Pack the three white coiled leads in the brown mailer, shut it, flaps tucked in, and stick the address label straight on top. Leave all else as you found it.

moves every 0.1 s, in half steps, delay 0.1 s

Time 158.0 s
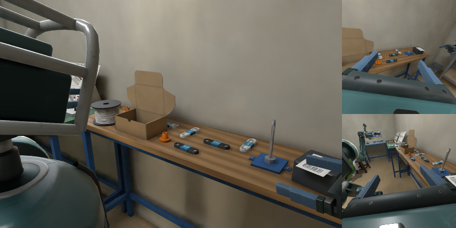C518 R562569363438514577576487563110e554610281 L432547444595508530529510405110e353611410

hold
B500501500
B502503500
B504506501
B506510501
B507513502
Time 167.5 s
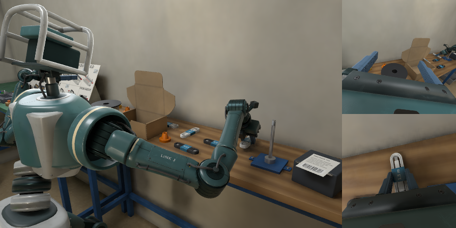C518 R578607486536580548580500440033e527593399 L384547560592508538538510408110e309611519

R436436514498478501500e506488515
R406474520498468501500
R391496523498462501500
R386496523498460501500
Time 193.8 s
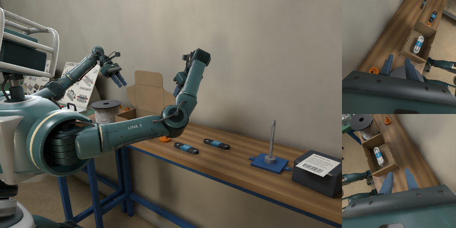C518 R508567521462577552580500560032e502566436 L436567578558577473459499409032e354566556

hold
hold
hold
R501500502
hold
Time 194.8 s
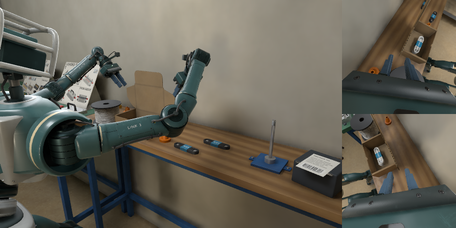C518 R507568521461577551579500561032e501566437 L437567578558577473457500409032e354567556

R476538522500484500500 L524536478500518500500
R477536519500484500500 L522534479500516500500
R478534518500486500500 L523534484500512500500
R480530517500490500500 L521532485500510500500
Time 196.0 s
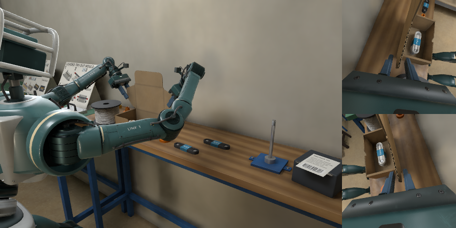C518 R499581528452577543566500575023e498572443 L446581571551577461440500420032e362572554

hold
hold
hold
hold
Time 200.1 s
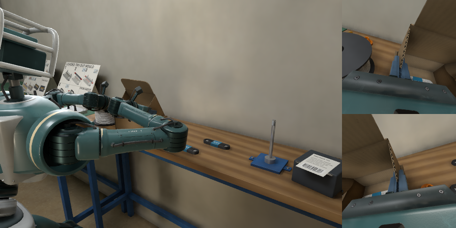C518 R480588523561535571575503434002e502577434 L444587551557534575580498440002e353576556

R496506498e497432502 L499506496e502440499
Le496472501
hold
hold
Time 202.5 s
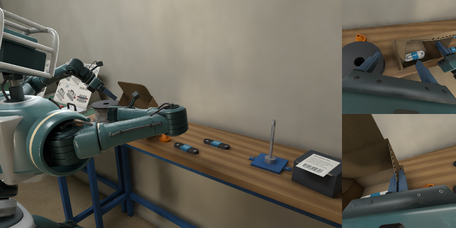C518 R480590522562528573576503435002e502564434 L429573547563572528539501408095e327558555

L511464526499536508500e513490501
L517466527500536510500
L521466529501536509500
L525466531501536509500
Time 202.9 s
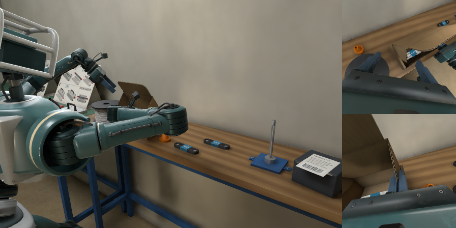C518 R480590522562528573576503435002e502564434 L431566552563577511517501401095e329556555

L526466533501536509500
L527466530501536509500
L529468523500536507500
L538474515500536507500
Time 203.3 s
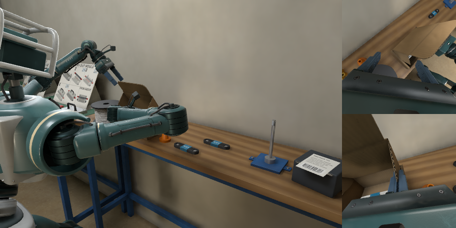C518 R480590522562528573576503435002e502564434 L436557559558581493487501401095e341553555

L546480502503536508500
L556486482505536507500
L565492463503536505500
L575500447503536505500
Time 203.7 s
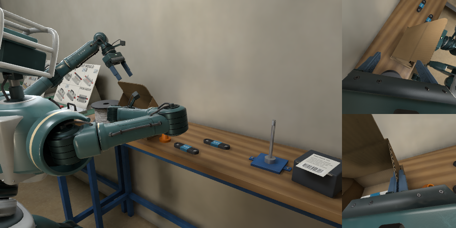C518 R480590522562528573576503435002e502564434 L446553559549584479460500408095e358547552

L575506437503534505500
L562514436501526504500
L539524440498518504500
L510536446496510505500
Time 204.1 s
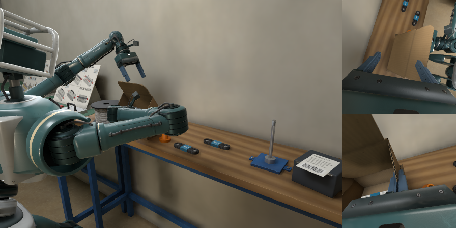C518 R480590522562528573576503435002e502564434 L460554547540586469439499421095e376544543

L492546454492502506500
L485556469487500509500
L489568481483500514500
L497572492478500518500
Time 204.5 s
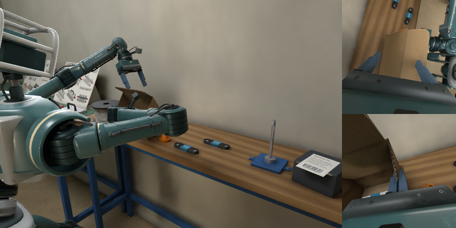C518 R480590522562526574576504435002e502565434 L460562537534586462436492424095e376550546

L504572502477498519489
L510564510477498519500
L512554513478498518500
L511542512482498516500
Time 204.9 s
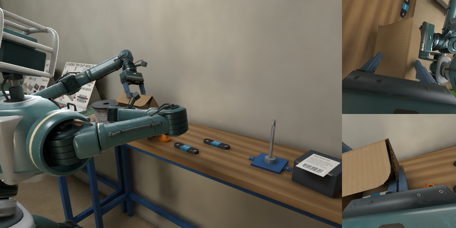C518 R480590522562527573576503435002e502564434 L460575537522582448439470427085e381557545

L507532510488500511500
L505518507495500506500
hold
L501506502
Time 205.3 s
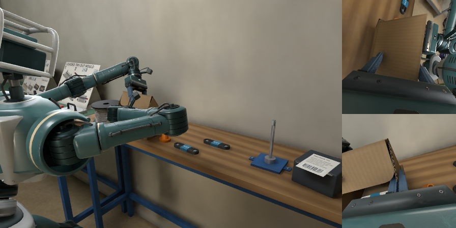C518 R480590522562528573576503435002e502564434 L461580538515578439441458431085e388558540

hold
hold
R500500500500500500520
hold
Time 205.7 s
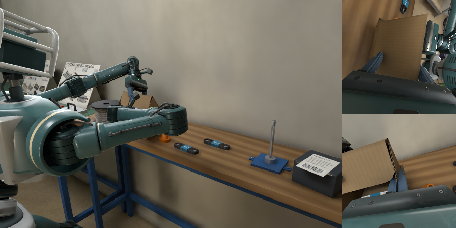C518 R480590522562528573576503435002e502564434 L461581538515578440442458431085e388558540

hold
hold
R497500495495500503500
R484498482487500512500
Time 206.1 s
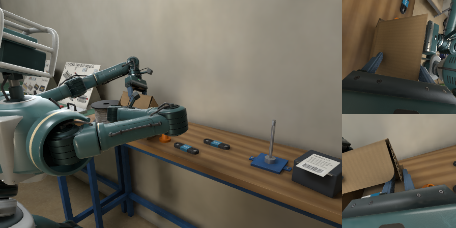C518 R480590522562528573576503435022e502564434 L461581538515578440442458431085e388559540

R472494468478500518500
R464492460472498523500
R470490455471496521516
R485482454472490513500
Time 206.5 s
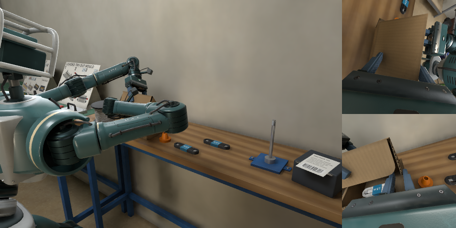C518 R474589516558544569576503435022e502561433 L461581538515578440442458431085e388559540

R505474455476482500500 L501506502503498498500
R519468457479474491500 L499512498510498493500
R528466460481472484500e513478415 L495516496516500488496
R531464461483470483500 L493520493521500485500
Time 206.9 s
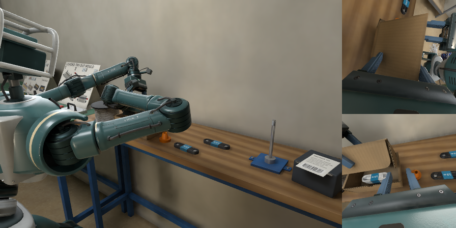C518 R474583506548558566583493445038e505556422 L461581538517580442441461429085e385559542

R530466463483472483500 L493522493522498482495
R527468466484474484500 L493524493522500482500
R522474472488478487500 L494524495523500484500
R514486485493488493500 L494522495520500486500
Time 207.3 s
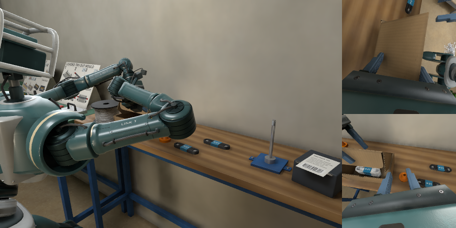C518 R480576499542561568591477465038e506554405 L460584536528585455437481425081e374563549

R505496497 L495520496513500491500
R500502503500500500500 L497514500505500497500
hold
L498508501500500503500
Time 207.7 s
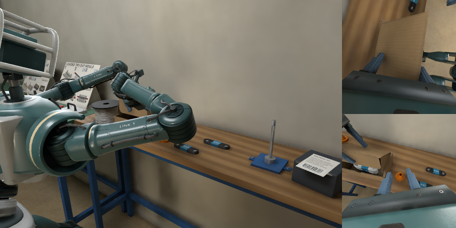C518 R482574497540561568592473471038e505554401 L459587535536586464436495423081e368565552

hold
hold
R534502478495498493500 L497508500505500497497
R567502457491496487500 L496512498511500492500
R585504437488494484500 L495516496516498488500
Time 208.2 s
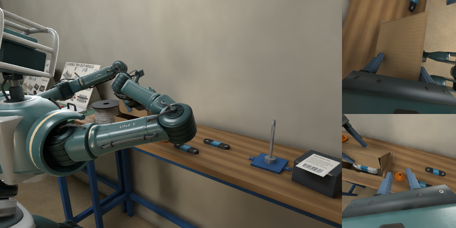C518 R484575495541561568591471471038e505555398 L459587535537586465436497423081e368565552

R586508431490494483500 L494520495518500487500e468502510
R584512425489494481500 L495520496516500488500
R581514420487494482500 L495518496511500492500
R579514421487494482500 L493512493500500503500
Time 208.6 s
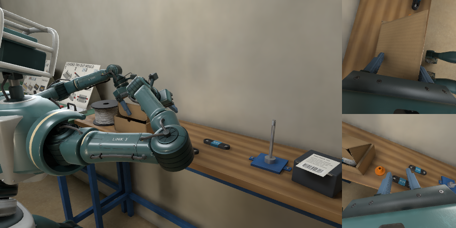C518 R502576481545561565588458478038e501562377 L458590535546585477437514424079e361566554

R582512422489494481500 L487508489488500511531
R583512424489494481500 L487504485483500514500
R584510425487494482500 L485506486483500514500
R586510428486492480500e456522453 L491514491
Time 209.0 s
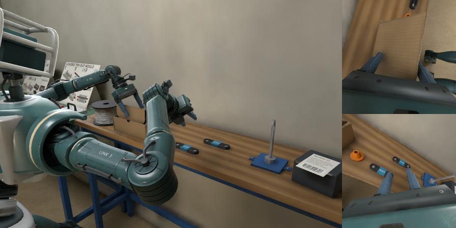C518 R519579464550560562583445486038e490569359 L456590532544586473436509424092e361566554

R586510428486492480500e459522460 L494524495496500505500
R585510427487494482500e465520468 L495532496500498503500
R585508427489494481500 L496530498501498502500
R585510427489494481500 L498530501
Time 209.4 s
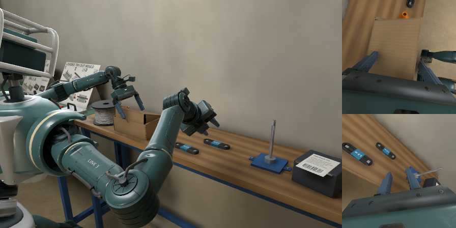C518 R537580449555559560575434497038e482573350 L455592531542586471436506423110e360567555

R584510428487494482500 L500524503500500503500
R585510427487494482500 L500524503500500503500
R585510427487494482500e490510493 L500522503501500502500
R585510427488494479500
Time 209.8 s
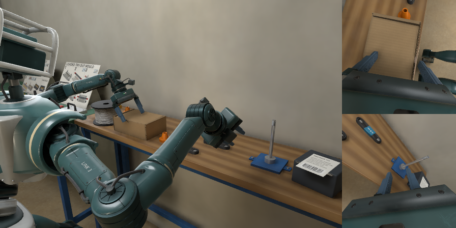C518 R554582433559556558566425506038e477574346 L455595530543586473436508424109e359569555

R585508430488492479500 L500518503
R585510430487494482500
R585512430487494482500
R583520431486494480500e518502514
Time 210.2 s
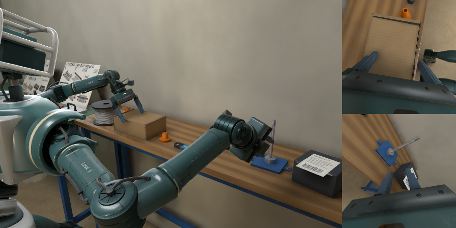C518 R572584418564552556554417516038e477575346 L455595530544586474436510424110e359569555

R578528434485492479500e519504516
R562534449486492480500e515506514
R543536464490494483500
R523522484495498489500 L500516503495498506500
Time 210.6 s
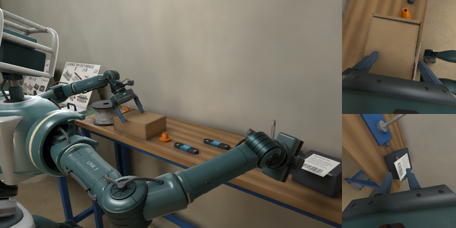C518 R588590404568549555541413527038e481575349 L455595530545586474436510424110e359569555

R508510494
R501502502
L500518503
hold
hold
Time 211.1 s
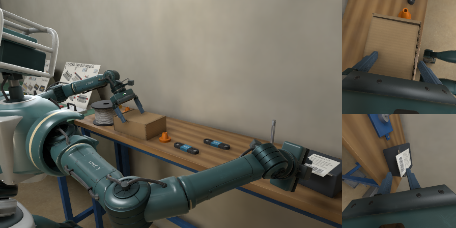C518 R591592402569546555536411529038e481575350 L455595530545586474436510424110e359569555

R502502503
hold
R501502504
hold
hold
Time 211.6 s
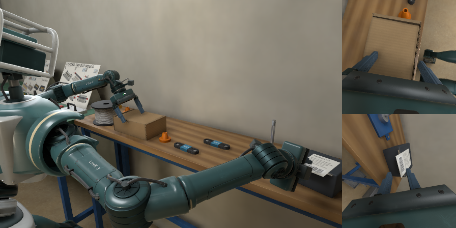C518 R591592402569547555537411529038e482575350 L455595530545586474436510424110e359569555

hold
R517508513
R530516525
R535516532
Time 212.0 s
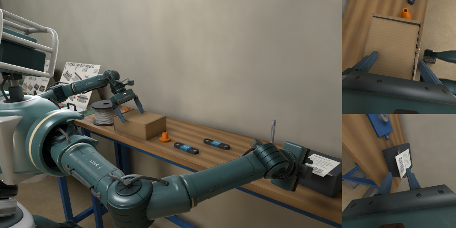C518 R593593403569546555536411529038e482575350 L455595530545586474436510424110e359569555

R533510528
R530502525
R528498522
R517498513
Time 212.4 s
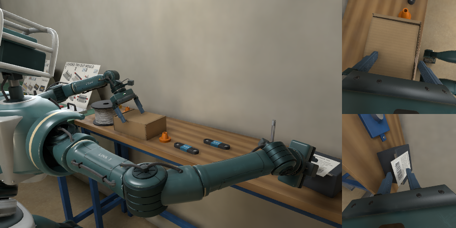C518 R599595409569547555537412529038e489572357 L455595530545586474436510424110e358569555

hold
hold
R501502502498500501462
hold
R501500502500500500500
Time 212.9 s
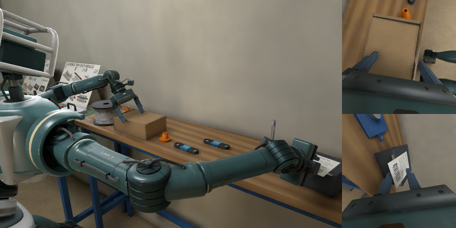C518 R601595410569547555537412529038e491571359 L455595530545586474436510424110e359569555

hold
hold
hold
hold
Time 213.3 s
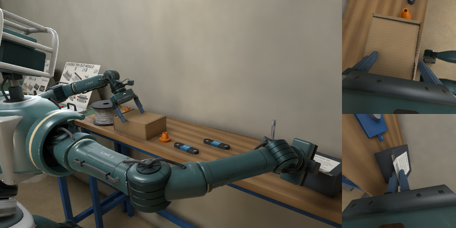C518 R601594410569547555537412529002e490571359 L455595530545586474436510424110e359569555

hold
hold
hold
R497478500 L496494505496500505500
R492452496 L491470511497500502460
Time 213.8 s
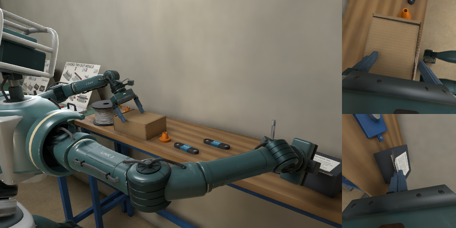C518 R601594410569547555537412529000e491571359 L455595530545586474436510424110e359569555

R487430492 L487450534494500499460
R478426493 L482446557492500499460
R461438508500496500500 L483462579487500499460
R437452518500494500500 L483476586486500498460
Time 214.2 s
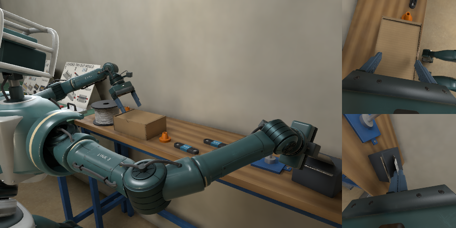C518 R597580409569547555537412529000e489571358 L452586539544584470436506424085e357566555

R413470526500492500500 L485486575487500499460
R401486534500490500500e457532460 L489490557490500500460
R397496542500488500500 L495496531494500499460
R397498549501488502500 L500500510499498498460
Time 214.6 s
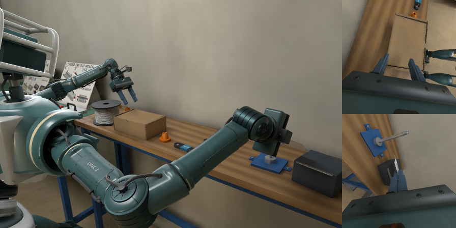C518 R579575415566547559535412532000e482575350 L450583554545581462436500423049e357566555

R400498557501490502500 L500500500500498500460
R408500563500492500500e481510487 L500500500500500500464
R414502572500494500500e492506496
R418502578501494502500e501500502
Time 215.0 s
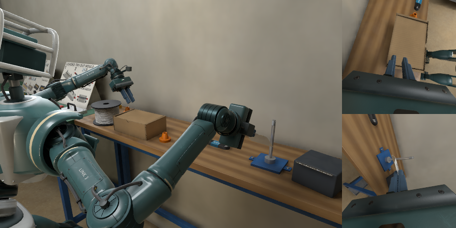C518 R558574427562547563533412534000e475579345 L449583554545581462436500423013e357566555

R420502581e510492507
R423502585500496500500e519488513
R427502587500496500500e528486519
R432500588500496500500
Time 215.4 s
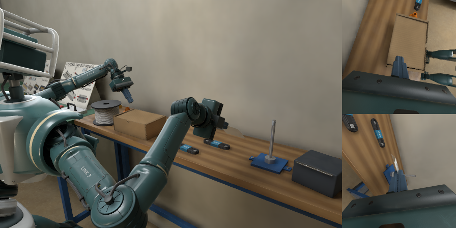C518 R542574444561547564532412534000e477578346 L450583554545581462436500423000e357566555

R447494594500496500500
R459488601501496502500
R461486604501496502500
R457488602
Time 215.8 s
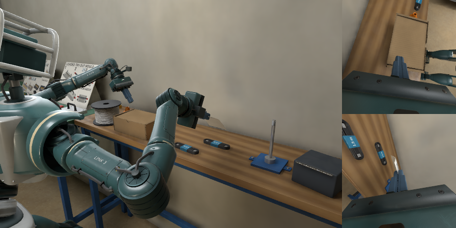C518 R531573464559547566532412535000e488572355 L450583554545581462436500423000e357566555

R450490599500496500500
R443494595e545456591
R436496590
R431496586500498500500
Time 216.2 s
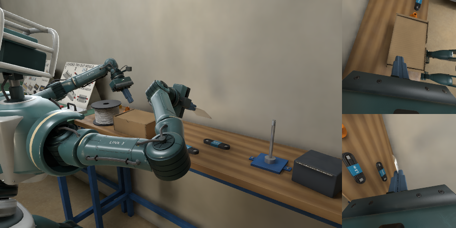C518 R520571485558547567531412536000e499563374 L450583554545581462436500423000e357566555

R425504581500496500500
R420506577e516466602
R414506572e510466603
R409508565500498500500e501468605
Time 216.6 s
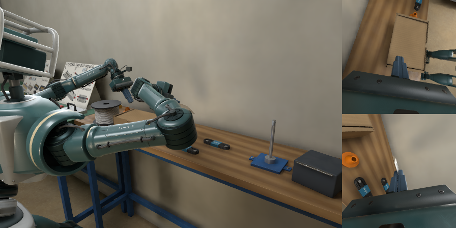C518 R504572502557547568530412536000e505556395 L450583554545581462436500423000e357566555

R406512557500496500500
R404514551500496500500
R400516547
R399518545500496500500
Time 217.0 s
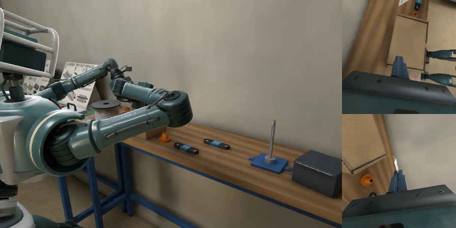C518 R484574514555547569529412536000e504550417 L450583554545581462436500423000e357566555

R407514556e459482608
R418506568500496500500e452480601
R427502574
R437502567
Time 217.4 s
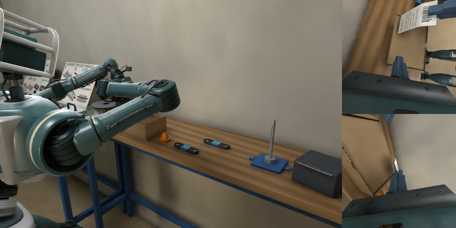C518 R465576527554547570528412537000e496546440 L450583554545581462436500423000e357566555

R462500540
R485500513
R500500500501498502500
hold
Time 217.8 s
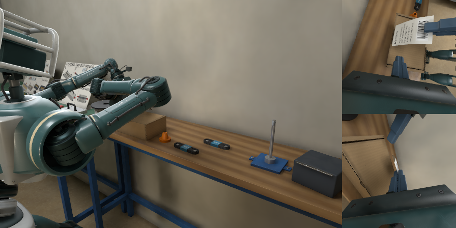C518 R458576534554547570528412537000e489545451 L450583554545581462436500423000e357566555

hold
hold
hold
R499500498
R499498498
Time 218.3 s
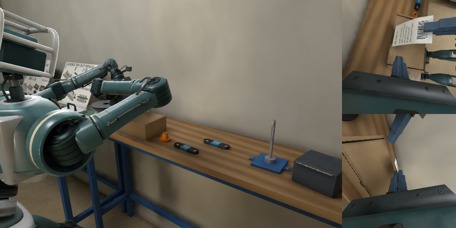C518 R459576534553547571529412537000e489546450 L450583554545581462436500423000e357566555

hold
hold
hold
R498520494
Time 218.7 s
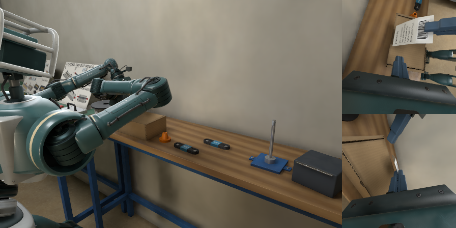C518 R458576533553547571529412537000e489546450 L450583554545581462436500423000e357566555

R493540487
R492548486500498500500
R491546487 L503500498
R492542489 L524502483501498502500
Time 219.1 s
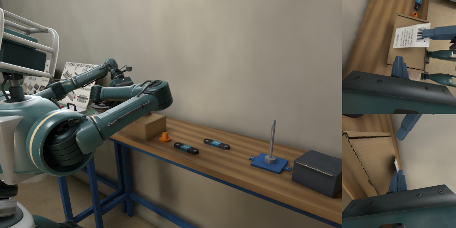C518 R457583531553547571528412537000e490548451 L450583554545581462436500423000e357566555

R491538487 L549504465
R493534487 L570506450500498500500
R492532489 L576510445500496500500
R494520495 L562520456
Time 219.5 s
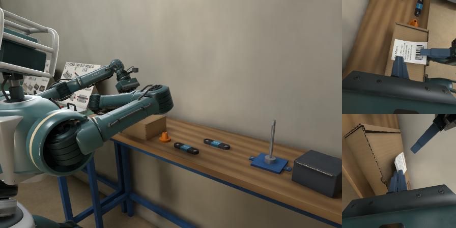C518 R455592528553547571528412537000e491552452 L461584546546581463437500422000e364566553

R499506498500500500512 L541532471
R500498500 L516540488
R500496500 L505538497
L500528500
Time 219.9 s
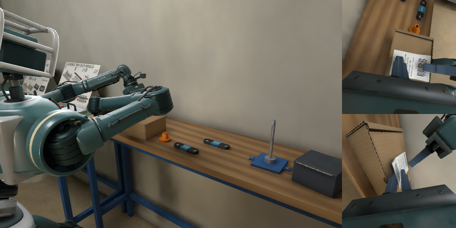C518 R455593528553547571528411537011e490554453 L468591541546581464438500422000e371568551

R500498500 L500520500
R500498500 L500510500
hold
hold
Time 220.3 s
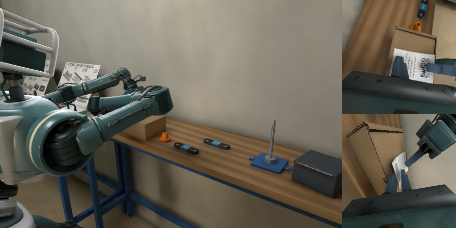C518 R455593528553547571528412537012e490553452 L468593540546581464438500422000e370570551

R490490485
R480480468498500501540
R483472456499500508540
R497470451500502517540
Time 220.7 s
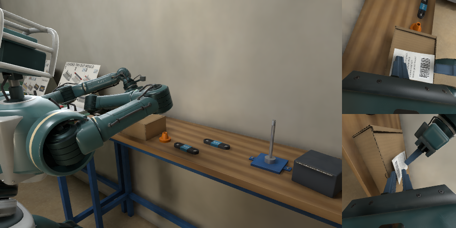C518 R452590523552548571529412538020e490552452 L468593540547581463438500422000e370570551

R516470450501502526540
R530470449502502533540 L500508500
R538470453502502538537 L500502500
R538468460501502539500 L498494497
